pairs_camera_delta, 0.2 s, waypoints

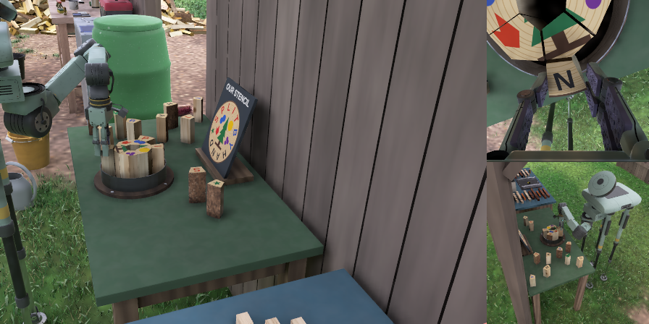R -458 -49 1513, -4 90 44, -4 44 -90, 47. Base. Camera 775, 4 -90 -44

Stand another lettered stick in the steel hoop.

position x=+0 y=+4 z=+2 grip=+10 | base forward=+0 left=+0 turn_left=+0.0
